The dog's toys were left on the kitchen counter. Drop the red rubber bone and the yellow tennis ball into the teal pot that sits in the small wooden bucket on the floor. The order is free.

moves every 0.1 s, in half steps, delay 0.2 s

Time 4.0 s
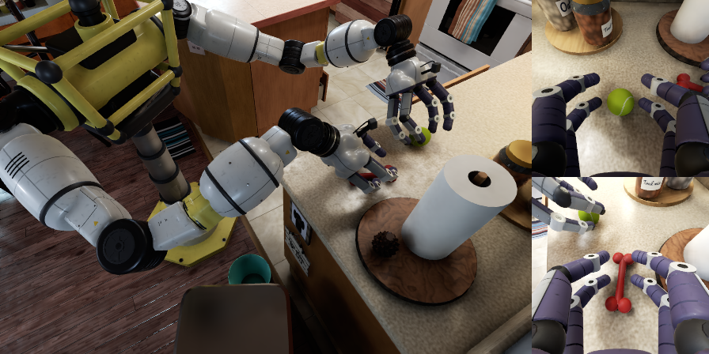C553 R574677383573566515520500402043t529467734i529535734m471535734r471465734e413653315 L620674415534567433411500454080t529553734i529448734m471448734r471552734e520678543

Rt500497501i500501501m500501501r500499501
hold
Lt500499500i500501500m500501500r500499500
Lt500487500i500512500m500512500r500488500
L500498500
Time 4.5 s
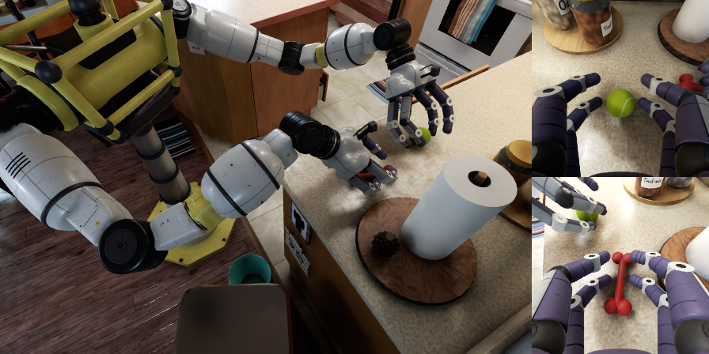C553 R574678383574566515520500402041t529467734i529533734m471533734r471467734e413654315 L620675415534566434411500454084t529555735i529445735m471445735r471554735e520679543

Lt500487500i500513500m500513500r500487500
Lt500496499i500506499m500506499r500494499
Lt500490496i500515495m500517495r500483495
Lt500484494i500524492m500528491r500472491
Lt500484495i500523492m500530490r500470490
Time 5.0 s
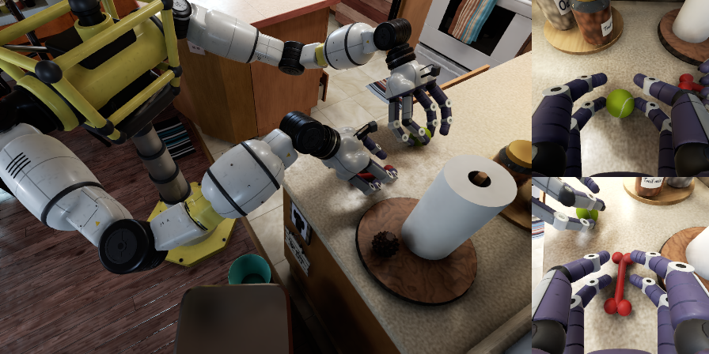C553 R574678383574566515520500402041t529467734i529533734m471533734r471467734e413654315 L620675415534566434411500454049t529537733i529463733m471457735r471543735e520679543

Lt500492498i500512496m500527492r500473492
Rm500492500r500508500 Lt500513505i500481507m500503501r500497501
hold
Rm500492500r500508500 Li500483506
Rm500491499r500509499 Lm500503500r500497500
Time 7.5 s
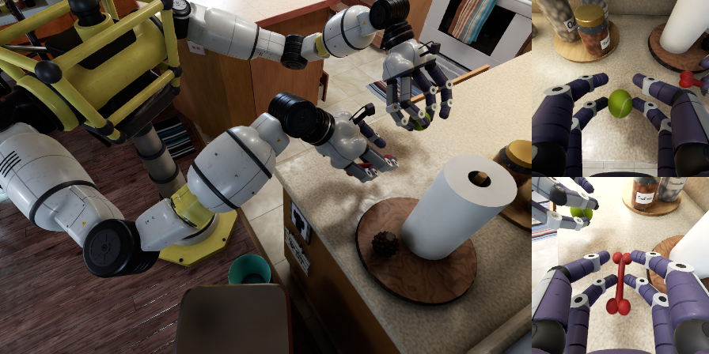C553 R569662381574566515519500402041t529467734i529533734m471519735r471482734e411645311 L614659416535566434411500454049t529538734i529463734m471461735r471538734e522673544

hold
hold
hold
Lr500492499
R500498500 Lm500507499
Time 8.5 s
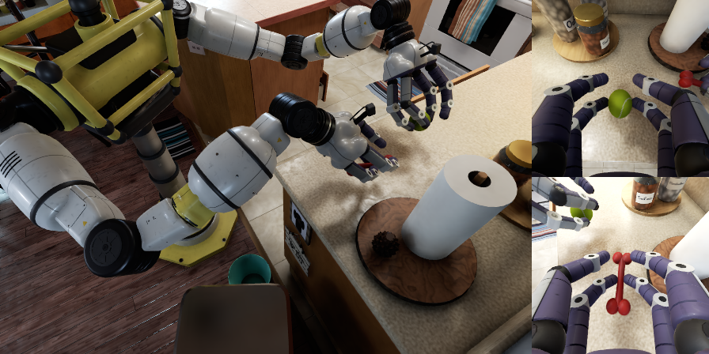C553 R569662381574566515519500402041t529467734i529533734m471519735r471482734e411645311 L614659417534566433411500454049t529538734i529463734m471462734r471538735e522673544

R438484472 L446502521502506501500e490524528
R429480468500500504500 L436502523502508501500e489526530
R419480461501500507500 L426508527504510502500m500508499e488524538
R407478459501500507500 L417508532503510503500e486524544
R400478458501500507500 L413508533503512503500e486522544
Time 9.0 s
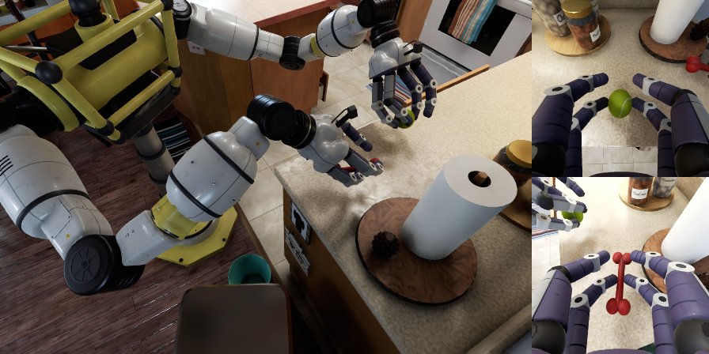C553 R552658374573567514518500402041t529466734i529533734m471519735r471482734e401646300 L600660423532567433409501458050t529538734i529462735m471462735r471538735e520679553

R400484458 L413512531505512504500e487520542
R402494459499500508500 L416516530504512506500m500508498e486518539
R400500458 L413516531504514506500e484518539
R401508463501502507500 L414518529503514503500e484516539
R403524463501502507500 L415526527505512504500e482520538
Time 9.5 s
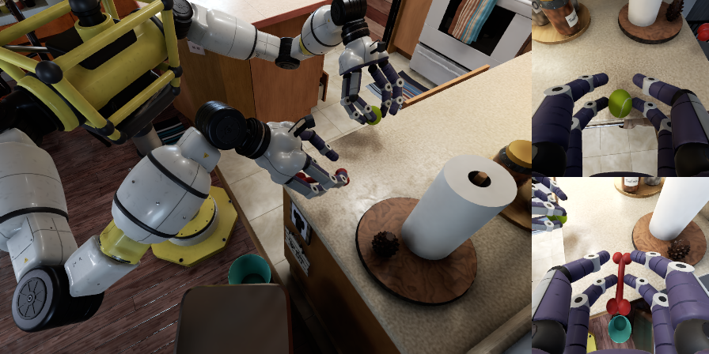C553 R525654363572568513518500402041t529466734i529533734m471519735r471482734e381646284 L576663431526568432406501466050t529538734i529462735m471462735r471538735e515686566

R405538467500502506500 L414528524504512506500e481522535
R410550471500504506500 L415530523504512506500e479522535
R417566476500504506500 L415536521503514503500e476524536
R428578481500504506500 L421540519503514503500r500493498e475524535
R439588485500504504500 L421544517505512504500e473524532
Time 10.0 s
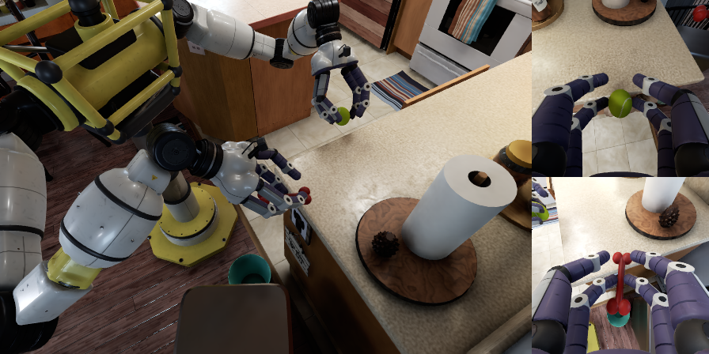C553 R500665354572569510514501401041t529466734i529533734m471519735r471482734e358652274 L552671438519570431403502475050t529538734i529462735m471462735r471538735e508693578

R446594490500504504500 L418546513504512506500e472524530
R453596493500506504500 L423548509502512505500m500507497e471526529
R460602496501506507500 L423554509503512503500e469528528
R466604499500506506500 L423556507503512503500e467528527
R471600501500506504500 L428554502502510505500e468528524
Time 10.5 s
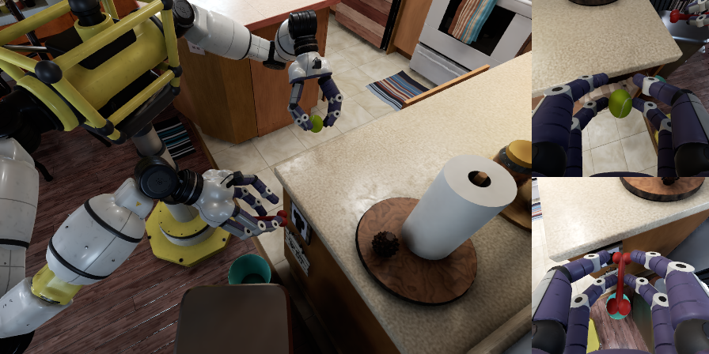C553 R486691351571571507509501400041t529466734i529533734m471519735r471482734e340663271 L530684442512571431401501483050t529538734i529462735m471462734r471538735e499701587

R472604505500506506500 L426558499502510505500e467530521
R474604506500506506500 L427560498501510503500m500507499e464532519
R475602509500506506500 L431560495501510503500e463532517
R475604509500508506500 L430564490500510504500e461532514
R477602508500508506500 L435564485500510504500m500507499e461532510
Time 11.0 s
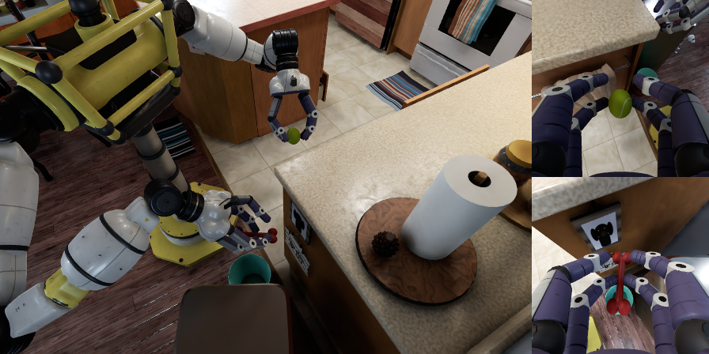C553 R479720352568573503503501400041t529466734i529533734m471519735r471482734e332676274 L510700441505572430400499491050t529538734i529462735m471462734r471538734e488709594

R479600509500508506500 L437562484501508503500e463532506
R479602509501510507500 L438564483499508502500e462534503
R481604509501510509500 L439566481499506502500e460536503
R484602508499510508500 L443566476499506502500e460534496
R484600508499510508500 L442564473499506502500e460534492
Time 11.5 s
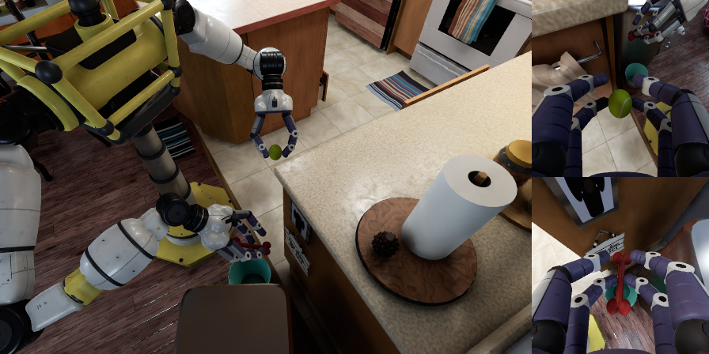C553 R473749354564577498494502400041t529466734i529533734m471519735r471482734e329689280 L493718437499571430400498498050t529538734i529462735m471462735r471538734e477719595

R482604507499510508500 L443564472499506502500e458534491
R484602506499512508500 L444564468498506499500e458536487
R484602506499512508500 L448566463498504499500r500494498e459536483
R487604505501512509500 L448566459497504501500e457536480
R488604503501512509500 L452564458e458534476
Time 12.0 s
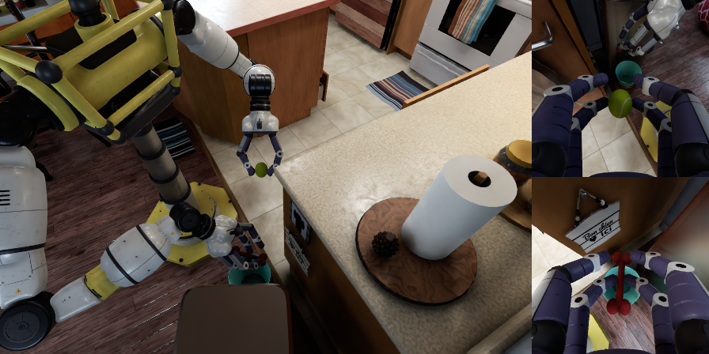C553 R468778356557581491484500401041t529466734i529533734m471519735r471482734e330702288 L477736427496571429400498503050t529538734i529462735m471462735r471538734e466729592

R488602503500512506500 L456562455498502499500e460532472
R489594500500510506500 L464556457498502499500e466530473
R492584499500508504500 L471548462e471524475
R496564500501506503500 L481534473r500494499e480516481
R494548500501506503500 L487524479e487512486
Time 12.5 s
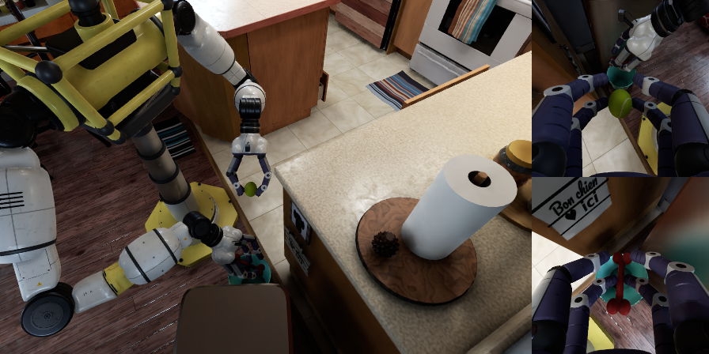C553 R466805356551585486474499403041t529466734i529533734m471519735r471482734e331713297 L466752416494570429400498506050t529538734i529462735m471462735r471538734e456738584

R498524499 L497512488e492506492
L499504497500502500500r500493499e496502498
Le501498503
L502500501500500500500m500506498
hold
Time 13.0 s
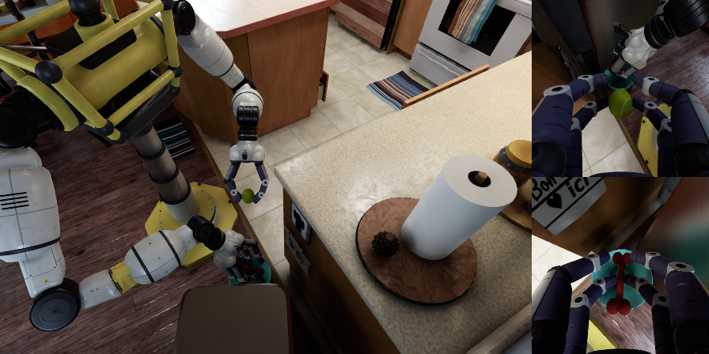C553 R465812356550585484471499404041t529466734i529533734m471519735r471482734e331716300 L464755413494570429400498507050t529538734i529462735m471462735r471538735e454739582

L500500500
R498500499
R498518499501502503500e488522519
R499544497501504503500e481540535
R496572498501506503500e490540539
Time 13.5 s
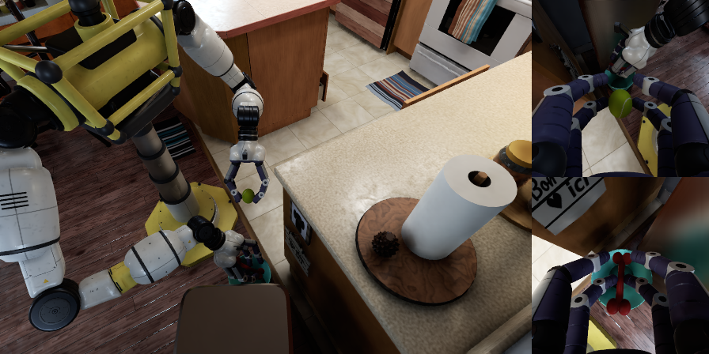C553 R465813356549586485471499404041t529466734i529533734m471519735r471482734e330717301 L464755413494570429400498506050t529538734i529462735m471462734r471538735e454739582

R495586496501508503500e498534536
R494582498501508503500e491542546
R493570497501508503500e484542549
R494554500501506503500 Lm500506499r500493498
R498534499500504500500
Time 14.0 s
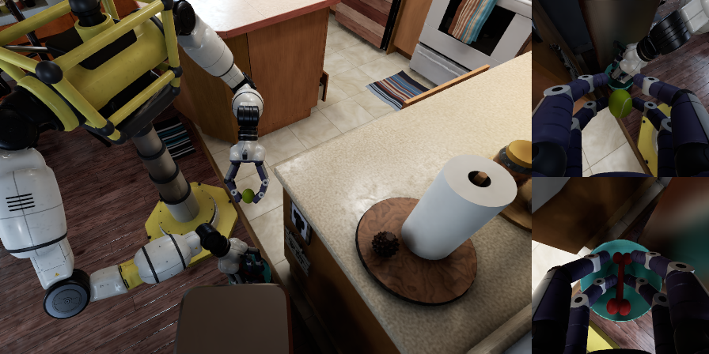C553 R463835355544588483465500406041t529466734i529533734m471519735r471482734e328728313 L464755413494570429400498506050t529538734i529462735m471462734r471538735e454739582

R498518499500502500500
Lr500493498
hold
hold
Rm500507500r500493500
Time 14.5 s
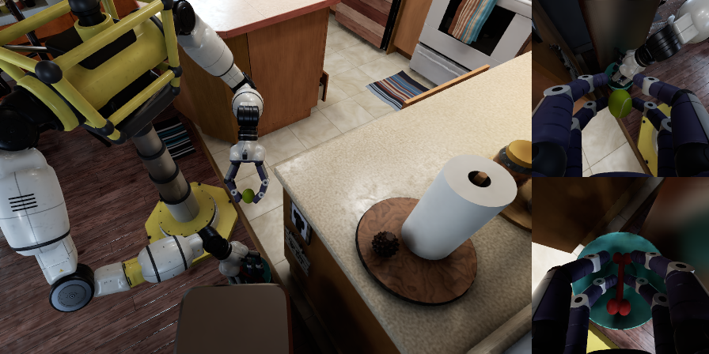C553 R463840355544588482463500407041t529466734i529533734m471519735r471482734e327730316 L464755413494570429400498506050t529538734i529462735m471462735r471538734e454739582

Rm500506499r500494499
Rm500506499r500494499 Lm500507498
Rm500506499r500494499
Rm500508500r500492500
Rm500509500r500490501
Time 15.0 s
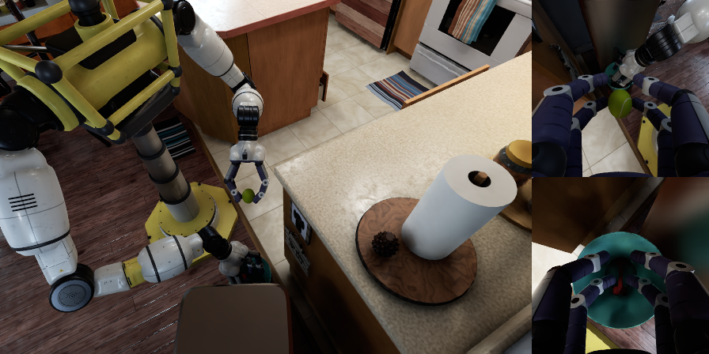C553 R463840355544588483463500407041t529466734i529533734m471526734r471475733e327730316 L464755413494570429400498506050t529538734i529462735m471462735r471538734e454739582

Rm500510501r500489501
Rr500492501
Lm500507498
Rm500502500
Lr500494499
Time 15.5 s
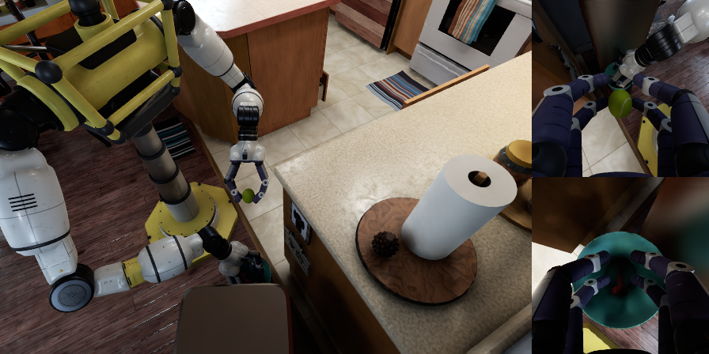C553 R463840355544588483463500407041t529466734i529533734m471538735r471462734e327730316 L464755413494570429400498506050t529538734i529462735m471462734r471538734e454739582

hold
R500496500
R500476500499498497500 Lm500507499
R496450500500496496500
R480430500500496496500e473476465
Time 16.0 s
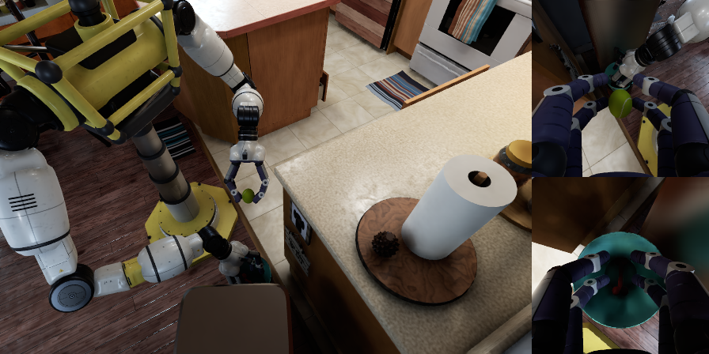C553 R463837355545588482464500407041t529466734i529533734m471539735r471462734e327730315 L464755413494570429400498506050t529538734i529462735m471462734r471538735e454739582

R466418499499494497500e465468455
R448422495498492499500e451466456
R432432495498494499500e442462456 L499502497
R422444495500494500500e437460458 L493514486
R415452495501494503500e435458459 L487528473r500493498
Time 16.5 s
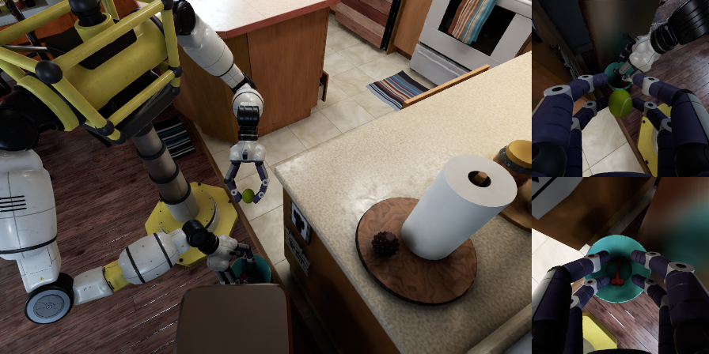C553 R452817354548586484469500405041t529466734i529533734m471539735r471462734e315722304 L464755413494570428400498506050t529538734i529462735m471462735r471538735e454739582

R410460492e431456462 L481544457
R406464491500496504500e430452464 L480554444
R407470489500494504500e432448465 L481562436499500497500
R409474485502496505500e432444465 L484568430m500507498
R405474479502496505500e429436468 L484572424
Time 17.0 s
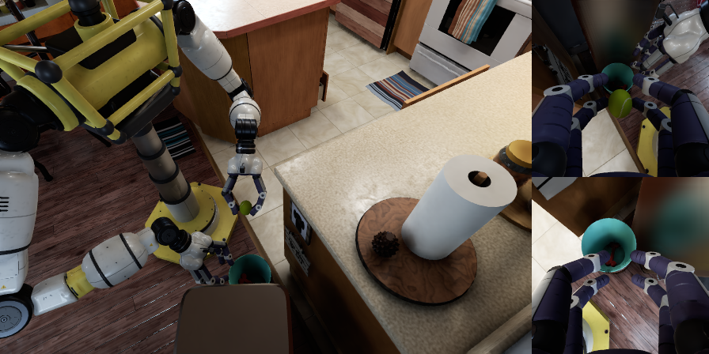C553 R428805352548587487474500404041t529466734i529533734m471539735r471462734e295709294 L460768400494570429400498507050t529538734i529462735m471462735r471538735e449744572

R408476476501496507500e433430468 L488570421
R422482478502496505500e446434473 L493570423499498497500
R442488482502498505500 L496572427499496497500
R468494489 L498574428499496497500
R489498495 L501576426
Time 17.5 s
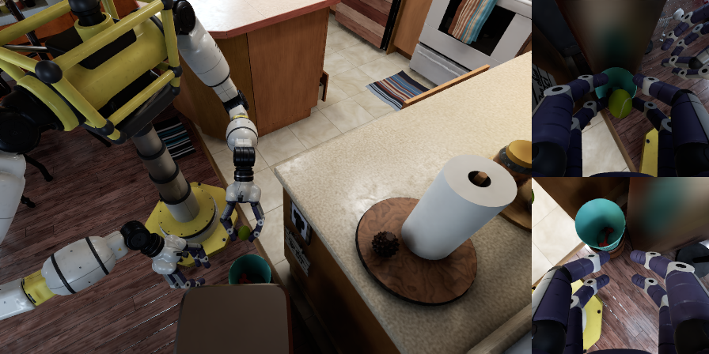C553 R406799347546588489477500403042t529466734i529533734m471539735r471462734e278692286 L457788379494570429400498507050t529538734i529462735m471462735r471538735e443749554

L503576432499496497500e475510440
L504578434e471508440
L503584441497496497500
L506586444
L504582454498494499500
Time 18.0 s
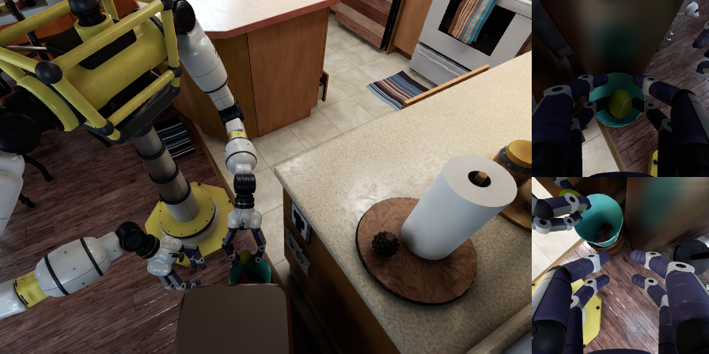C553 R404799347545589489476500403042t529466734i529533734m471539735r471462734e278691286 L458810359495569428400499505050t529538734i529462735m471462735r471538735e439750536

L505576463m500506498
L503566477499496497500e479502467
L503554484
L500542489
L503528493
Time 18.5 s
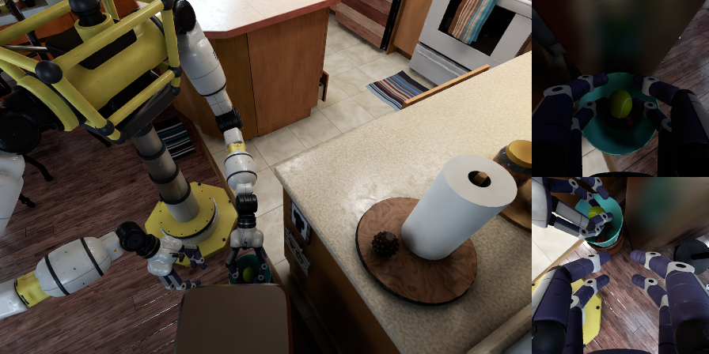C553 R404799347544589489476500403042t529466734i529533734m471539735r471462734e278691286 L458830350497568427400499503050t529538734i529462735m471462734r471538734e437750525

L503514499501498498500
hold
hold
hold
hold
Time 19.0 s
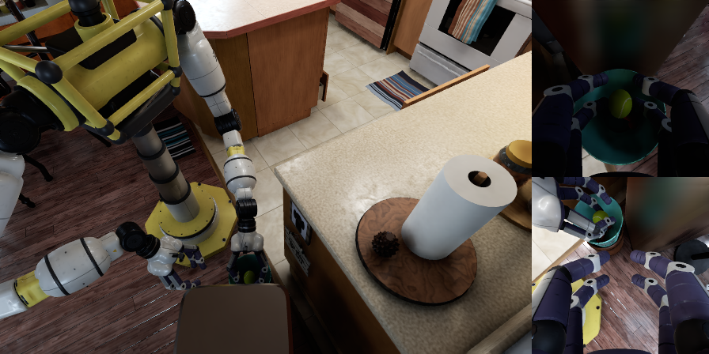C553 R404799347545589489476500403042t529466734i529533734m471539735r471462734e278691286 L459834349498568427400500502050t529538734i529462735m471462734r471538734e436750523

L500498500t500507500i500493500m500500499r500501499
L500494500t500515500i500485500m500489499r500511499
L499486502m500487499r500514499
L499474508m500488500r500512500
L500444522m500494501r500506501
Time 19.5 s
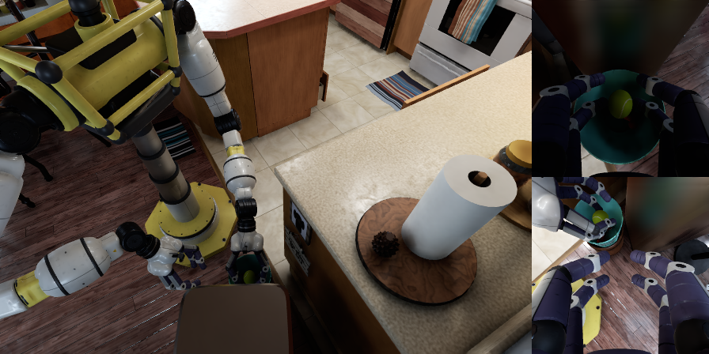C553 R404799347545589489476500403042t529466734i529533734m471539735r471462734e278691286 L459832349499568427400500502075t529551734i529450735m471454733r471547734e436750523

L499414534500502500500e508504547
L495404543501504503500e511502552
L495410548502504501500e514502554
L495428543502504501500e516500546
L495446537e513498536
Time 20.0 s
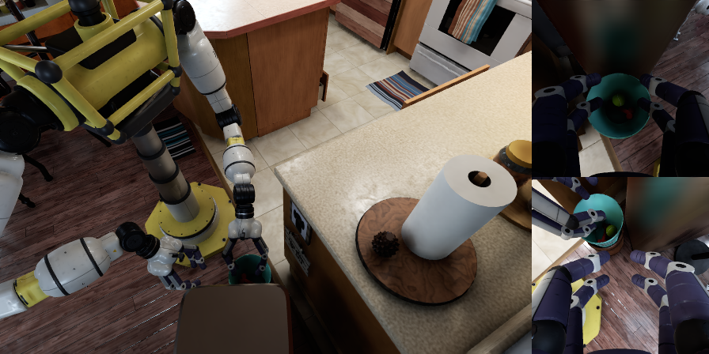C553 R404799347545589490476500403042t529466734i529533734m471539735r471462734e278691286 L458811359498569428400501503079t529552734i529448735m471447734r471553734e437751536

L498472521e510498522
R500500500 L500492506499502502500e508498508
hold
hold
hold
